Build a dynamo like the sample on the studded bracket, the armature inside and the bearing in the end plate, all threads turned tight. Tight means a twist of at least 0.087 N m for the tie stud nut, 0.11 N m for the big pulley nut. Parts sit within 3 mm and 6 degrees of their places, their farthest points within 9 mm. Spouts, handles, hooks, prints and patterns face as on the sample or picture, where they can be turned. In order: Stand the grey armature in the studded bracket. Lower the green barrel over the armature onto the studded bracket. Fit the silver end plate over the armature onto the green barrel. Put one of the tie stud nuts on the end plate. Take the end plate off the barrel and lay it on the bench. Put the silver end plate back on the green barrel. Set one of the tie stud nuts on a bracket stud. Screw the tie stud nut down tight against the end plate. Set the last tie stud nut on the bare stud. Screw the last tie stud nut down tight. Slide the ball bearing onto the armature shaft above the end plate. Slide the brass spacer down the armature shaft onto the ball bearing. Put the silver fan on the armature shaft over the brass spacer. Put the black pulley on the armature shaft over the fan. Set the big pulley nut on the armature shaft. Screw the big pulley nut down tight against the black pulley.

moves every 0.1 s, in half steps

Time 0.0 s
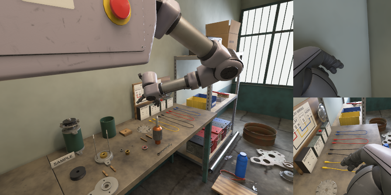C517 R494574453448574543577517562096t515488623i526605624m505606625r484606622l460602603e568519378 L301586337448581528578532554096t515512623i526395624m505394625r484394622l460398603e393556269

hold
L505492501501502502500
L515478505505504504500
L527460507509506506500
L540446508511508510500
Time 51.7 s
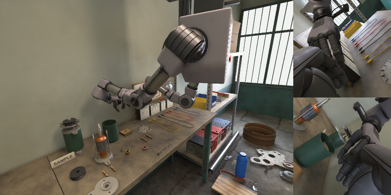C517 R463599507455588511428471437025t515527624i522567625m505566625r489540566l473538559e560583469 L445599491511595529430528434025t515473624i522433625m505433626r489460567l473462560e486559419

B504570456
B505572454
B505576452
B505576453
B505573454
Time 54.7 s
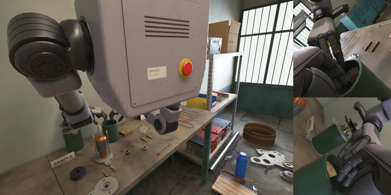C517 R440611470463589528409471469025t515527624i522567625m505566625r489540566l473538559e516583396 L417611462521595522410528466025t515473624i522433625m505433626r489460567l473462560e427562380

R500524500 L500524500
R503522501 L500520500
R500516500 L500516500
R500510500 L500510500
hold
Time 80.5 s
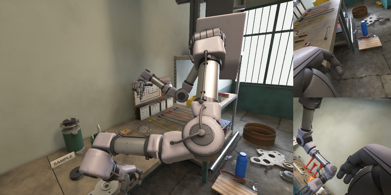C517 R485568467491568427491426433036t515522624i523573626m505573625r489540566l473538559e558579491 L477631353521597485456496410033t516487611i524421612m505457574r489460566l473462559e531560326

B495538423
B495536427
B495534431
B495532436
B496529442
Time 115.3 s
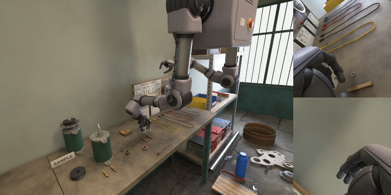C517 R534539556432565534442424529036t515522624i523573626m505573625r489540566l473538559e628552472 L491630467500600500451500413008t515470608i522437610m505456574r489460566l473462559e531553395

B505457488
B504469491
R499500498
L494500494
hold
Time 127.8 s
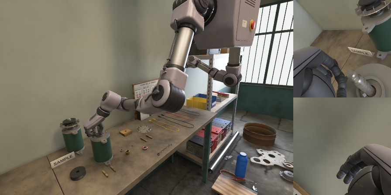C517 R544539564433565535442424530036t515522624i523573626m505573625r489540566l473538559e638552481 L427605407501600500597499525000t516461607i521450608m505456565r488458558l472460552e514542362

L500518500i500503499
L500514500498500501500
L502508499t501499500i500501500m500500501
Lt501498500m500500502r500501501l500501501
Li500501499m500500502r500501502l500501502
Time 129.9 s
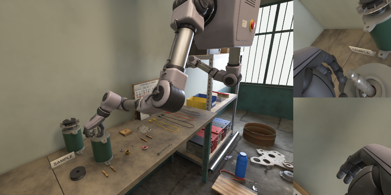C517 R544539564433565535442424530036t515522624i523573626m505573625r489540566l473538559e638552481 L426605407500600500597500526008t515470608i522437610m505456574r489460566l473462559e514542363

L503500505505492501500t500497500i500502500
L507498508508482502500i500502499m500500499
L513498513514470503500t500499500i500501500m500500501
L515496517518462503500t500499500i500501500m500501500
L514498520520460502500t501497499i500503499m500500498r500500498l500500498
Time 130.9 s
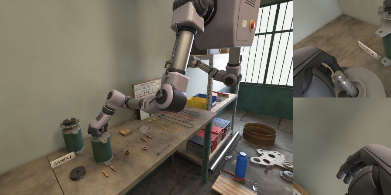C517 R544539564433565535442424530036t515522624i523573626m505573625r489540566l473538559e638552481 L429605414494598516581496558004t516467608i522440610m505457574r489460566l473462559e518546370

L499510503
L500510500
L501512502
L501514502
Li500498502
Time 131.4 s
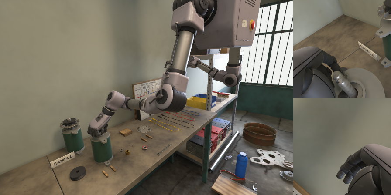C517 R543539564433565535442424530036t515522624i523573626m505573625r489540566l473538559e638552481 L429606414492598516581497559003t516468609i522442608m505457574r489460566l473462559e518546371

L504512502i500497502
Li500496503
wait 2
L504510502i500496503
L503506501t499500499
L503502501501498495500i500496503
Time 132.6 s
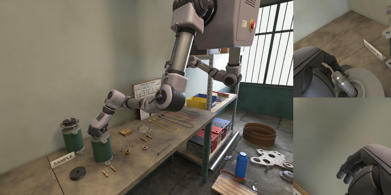C517 R544539564433565535442424530036t515522624i523573626m505573625r489540566l473538559e638552481 L429605415491598516573496568006t516468608i522437612m505457574r489460566l473462559e517547374

L500506500
L500508500
L502508499
hold
L500502500
hold
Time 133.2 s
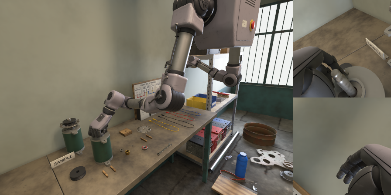C517 R544539564433565535442424530036t515522624i523573626m505573625r489540566l473538559e638552481 L430607415492598515572495569005t515468609i522439610m505457574r489460566l473462559e517547376

hold
hold
L500502500
Lt500499500i500502500
L500502500t500496500i499505500
Li499505500
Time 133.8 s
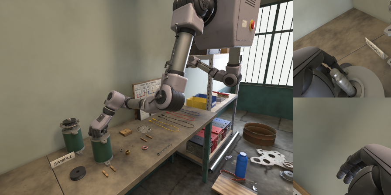C517 R544539564433565535442424530036t515522624i523573626m505573625r489540566l473538559e638552481 L430607415492598515572495569001t515466609i522442610m505457574r489460566l473462559e517548376

Lt500496500i499505500
Lt500496500i499505500
Lt501500499i500501499
Lt501497497i500503497m500500498r500500498l500500498
Lm500500497r500500497
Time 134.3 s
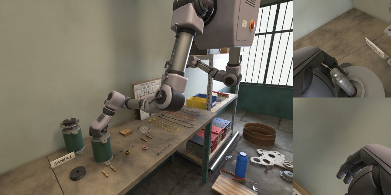C517 R544539564433565535442424530036t515522624i523573626m505573625r489540566l473538559e638552481 L430607414492598515572495569000t515465608i522445609m505457573r489460565l473462558e517548376

Lt501495498i500504498m500500497l500500497
Lt501496499m500500497r500500497
Li500503500m500500497r500500497l500500498
Lm500500497l500500498
Lm500500497r500499498l500499498
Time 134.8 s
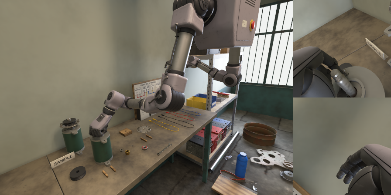C517 R544539564433565535442424530036t515522624i523573626m505573625r489540566l473538559e638552481 L430607414492598515572495569000t515465608i521446609m505457568r489460560l473462555e517548376

hold
L500502500
L500500500
L500496500
L500492500501500502500
L501492497504502502500
L503492493508502505500i500502499m500499500
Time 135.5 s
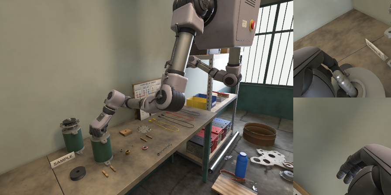C517 R544539564433565535442424530036t515522624i523573626m505573625r489540566l473538559e638552481 L430606414491598517572495569000t516462608i521448609m505457567r488459559l473461554e517547374

L504494488516506507500
L507498484523510512500t500499500
L509502480527510514500t500498500i500501500
L509502483529510513500i500502500
L504502488531510512500i500502499
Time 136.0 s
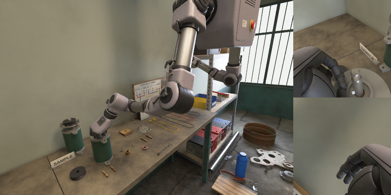C517 R544539564433565535442424530036t515522624i523573626m505573625r489540566l473538559e638552481 L431605411484592536578489562000t516461608i521449609m505456567r488459559l473461554e521542358

L502504492533510513500t500498499i500502499
L503506493533510513500
L504506495531508512500t500498500
L501506497525508511500m500500501
L501508497521506508500r500500501
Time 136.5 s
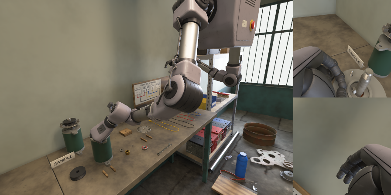C517 R544539564433565535442424530036t515522624i523573626m505573625r489540566l473538559e638552481 L431606411479577560584483551000t515460608i521450609m505456567r488459559l473461554e523536348

L501506497
L502506499505502501500l500500501
hold
hold
hold
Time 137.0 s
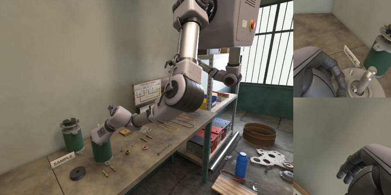C517 R544539564433565535442424530036t515522624i523573626m505573625r489540566l473538559e638552481 L432607411479573565585481549000t515460608i521450609m505456568r488459560l473461555e523536347

L500496500
L502490499496498498500
L503480498487492494500
L503472498477488488500
L506466499466482483500
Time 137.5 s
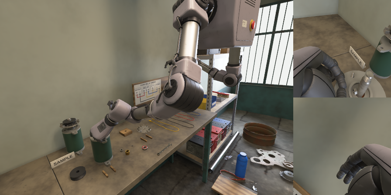C517 R544539564433565535442424530036t515522624i523573626m505573625r489540566l473538559e638552481 L432603410479581555581483556000t515460608i521450609m505456568r488459560l473461555e523535347

L509466499460478480500
L512468500457478479500
L509472499460480480500
L506478499467484485500
L504484500478488490500
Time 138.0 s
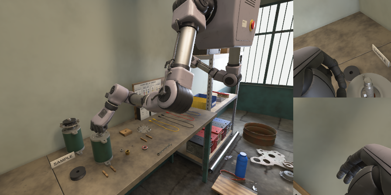C517 R544539564433565535443424530036t515522624i523573626m505573625r489540566l473538559e638552481 L435596408486596524568492573000t515460608i521450609m505456568r488459560l473461555e519541358

hold
L499498498496498498500
hold
hold
Li500502500
Lt500502503i500497505m500501501
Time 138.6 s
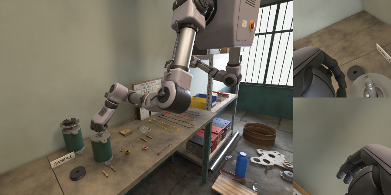C517 R544539564433565535442424530036t515522624i523573626m505573625r489540566l473538559e638552481 L435595408487597520567493574000t515460608i521449610m505456568r488459560l473461555e519543361

Lt499515513i501479516m500501502r500500501
Lt499536517i503458517m500501504r500501503l500500501
Lt500541511i504454508m500500505r500501505l500501503
Lt501533502m500500505l500501504
Lt501520497r500500503
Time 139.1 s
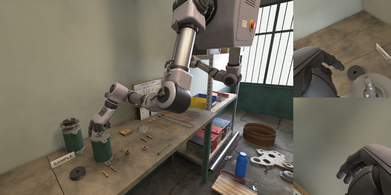C517 R544539564433565535442424530036t515522624i523573626m505573625r489540566l473538559e638552481 L435595408487597521567493574062t515505625i525399625m505457574r489460565l473462558e519543361

Li500494499
hold
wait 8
L501500502t500491502i499507501
L499502503t500487502i499510501
Lt500485501i499511500
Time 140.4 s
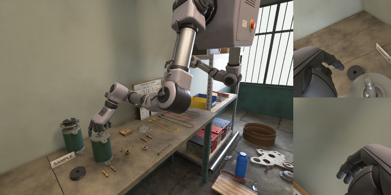C517 R544539564433565535442424530036t515522624i523573626m505573625r489540566l473538559e638552481 L435596408487597521567493574060t515505624i525402626m505457575r489460566l473462559e519543362

L498502504t500488500i499510500
L498502504t500490500i499510500
L497504507t500490500i499510500
L496504505499500498500t500489500i499511500
L498504504t500489500i499511500
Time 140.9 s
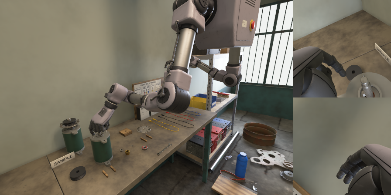C517 R544539564433565535442424530036t515522624i523573626m505573625r489540566l473538559e638552481 L434596410488597520567493574034t515487624i524418625m505457575r489460566l473462559e518544364

L498502504t500491500i499511500
L498502504498500501500t500493500i499511500
L496502505t500493500i499511500
L496504505t500491500i499510500
L499504505499500498500t500497500i500505500
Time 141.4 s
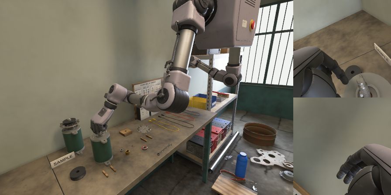C517 R544539564433565535442424530036t515522624i523573626m505573625r489540566l473538559e638552481 L433597411488597519567494574012t515474625i522436626m505457575r489460566l473462559e518545366

L499504505t500496500i500503500
L497504507t500497499i500503499m500500499
Lt501488497i499512496m500500498r500500498l500500499
L498502504t500498500i500499500m500499500r500501500l500500501
L498502504t500496499i500503499m500499500r500500499l500500499
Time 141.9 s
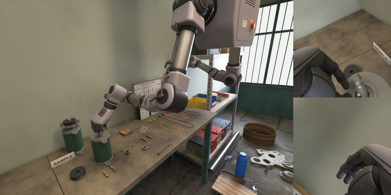C517 R544539564433565535442424530036t515522624i523573626m505573625r489540566l473538559e638552481 L433598412488597519567493574000t516465623i521445623m505457573r489460565l473462559e518545368

L496504505t500489496i499509496m500500497r500500497l500500498
L496504505497500499500t499503501i500497501m500501500r500500501l500500501
L498504504m500500501l500500501
L499502505i501491503m500500502r500500502
L499504505t500503501
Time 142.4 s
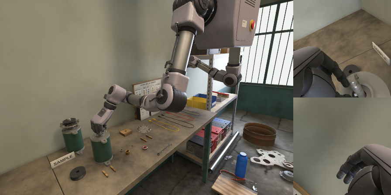C517 R544539564433565535442424530036t515522624i523573626m505573625r489540566l473538559e638552481 L432599413489598518567494574005t515468624i522440625m505456574r489460566l473462559e518546370

L496504505
L498506504
L498506504
L499508503
L498506504
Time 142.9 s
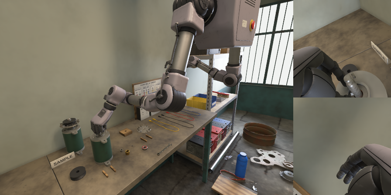C517 R544539564433565535442424530036t515522624i523573626m505573625r489540566l473538559e638552481 L431600414489598518567494574006t515469625i522439625m505457574r489460566l473462559e518547372

L498506501
hold
hold
hold
L500502500503500501500
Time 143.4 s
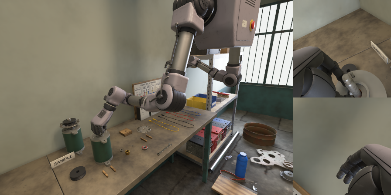C517 R544539564433565535442424530036t515522624i523573626m505573625r489540566l473538559e638552481 L431601414489598518567494574006t515469625i522439625m505457574r489460566l473462559e518547373

L500502500507500503500
L499502498513498506500
L501504497518498510500
L501506497518498510500
L503508498517498509500
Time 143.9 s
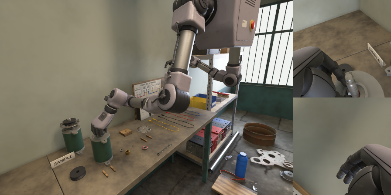C517 R544539564433565535442424530036t515522624i523573626m505573625r489540566l473538559e638552481 L431602414482594530566489574006t515469625i522439625m505457574r489460566l473462559e520546368

L500506500511498507500
L501506497
L500506500503500501500
hold
L500504500
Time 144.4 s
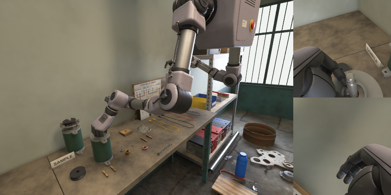C517 R544539564433565535442424530036t515522624i523573626m505573625r489540566l473538559e638552481 L431603414480592534566487574006t515469625i522439625m505457574r489460566l473462559e521545365

hold
Li500499501
hold
Lt500497500i500499501
Lt500498500i500501500
Lt501494499i500505499m500500499r500500499
Lt501490497i499509497m500500497r500500497l500500498
Lt501488496i499511496
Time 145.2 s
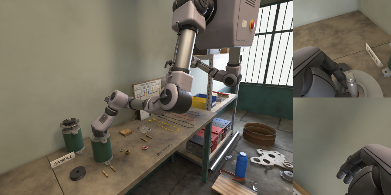C517 R544539564433565535442424530036t515522624i523573626m505573625r489540566l473538559e638552481 L431604414480592534566487574000t515462624i521445624m505456573r489460565l473462559e521545366

Lt499503501i500497501m500500502r500500501l500500501
Lt500507502i501494502m500500503
Lt500508502i501493502
Li500498501
L500500500498500501500i500498501
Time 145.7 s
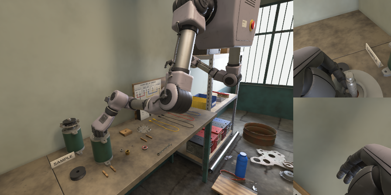C517 R544539564433565535442424530036t515522624i523573626m505573625r489540566l473538559e638552481 L431603414480592534566487574001t516465624i521442625m505456574r489460566l473462560e521545366

L502502499495500508500t499503501
L503504501493500511500
L503504501494500509500
Lt499501500
Lt499495500i500504500
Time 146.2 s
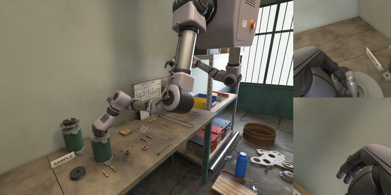C517 R544539564433565535442424530036t515522624i523573626m505573625r489540566l473538559e638552481 L431603414474592530567494574004t516467625i522441626m505456574r489460566l473462560e523546367

L503506501t499493500i499506500
Li499507499
Lt500491499i500507499
Lt500495498i500504498m500500499l500500499
Lm500500498r500500499l500500498
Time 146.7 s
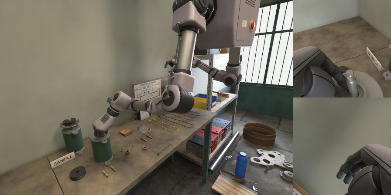C517 R544539564433565535442424530036t515522624i523573626m505573625r489540566l473538559e638552481 L431603414474592530566494575000t515462625i521447626m505456574r489460566l473462559e523547367

Lm500500497r500500498
Li500503499l500500498
Lm500500498r500499498
L500500500
L500498500
L502494499503500501500
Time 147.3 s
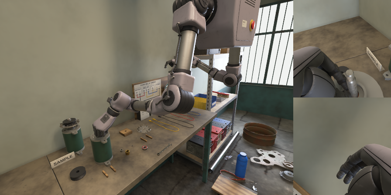C517 R544539564433565535442424530036t515522624i523573626m505573625r489540566l473538559e638552481 L431603414474592530566494575000t515461624i521446625m505456571r489459563l473462557e523547368

L502490496504500502500
L505492490511500507500
L510498482523500514500
L515502475529500517500
L517504474530500519500
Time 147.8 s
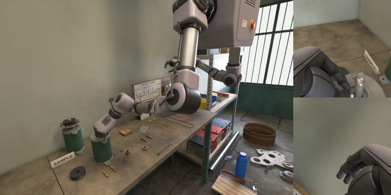C517 R544539564433565535442424530036t515522624i523573626m505573625r489540566l473538559e638552481 L433602411467585542567490574000t515460624i521448625m505456571r489459563l473462557e527543358

L513508478530500519500
L510512485525500515500
L507512489521500511500
L503508493514500508500
L502506496509500506500
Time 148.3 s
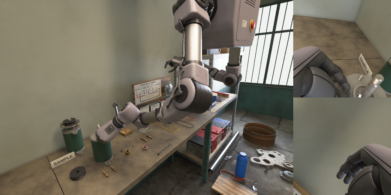C517 R544539564433565535442424530036t515522624i523573626m505573625r489540566l473538559e638552481 L435604408457570558568483571000t515460624i521448625m505456571r489459563l473462557e531539350

hold
hold
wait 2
Lt500504501i501494502
Lt500518503i502477504m500500501
Lt500536503i504460502m500500502r500501501l500500501
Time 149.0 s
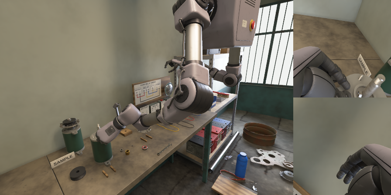C517 R544539564433565535442424530036t515522624i523573626m505573625r489540566l473538559e638552481 L435604408456568559569483571002t515465625i522440627m505456571r489459563l473462557e531539350

Lt500540500i504460499m500500503r500501503l500500502
Lt500532497i503471496m500500503l500500502
Lt500520496i502485497l500500502
hold
hold
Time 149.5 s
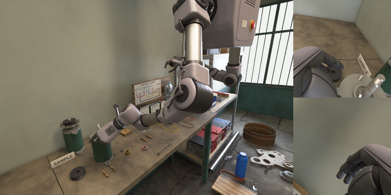C517 R544539564433565535442424530036t515522624i523573626m505573625r489540566l473538559e638552481 L435604408456568559569483571068t515510624i526397625m505457574r489460566l473462559e531539350

Lt500498501i500502501
L500498500t500493501i500505500
Lt500490501i499508500
Lt500489501i499509500
Lt500491500i499509497
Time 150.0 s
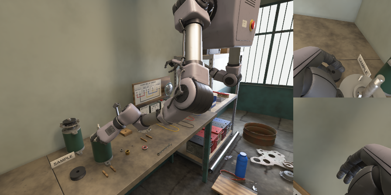C517 R544539564433565535442424530036t515522624i523573626m505573625r489540566l473538559e638552481 L435604408456568559569483571055t515502626i525406626m505456574r489460566l473462560e531539349

Li499510493
Lt500498496i500510489
Lt500495492i500509487
Lt500492488i499509491
Lt500490487i499509496
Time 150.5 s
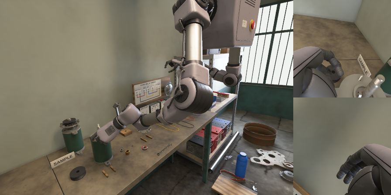C517 R544539564433565535442424530036t515522624i523573626m505573625r489540566l473538559e638552481 L435604408456568559569483571036t516491617i524423611m505456574r489460566l473462560e531539349

Lt500490491i499510499
Lt500490496i499511500
Lt500490499i499510500
Lt500490500i500505500
Lt500491499i500503499
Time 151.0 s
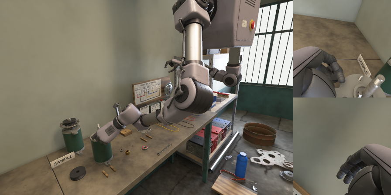C517 R544539564433565535442424530036t515522624i523573626m505573625r489540566l473538559e638552481 L435604408456568559569483571012t516475609i522438610m505456574r489460566l473462560e531539349

Lt500493499
Lt500503498i499505498m500500499
Lt501495496i499513494m500500497r500500498l500500498
Lt500501501i500500501m500500501r500500501l500501500
Lt500499501m500500501r500500501l500500501
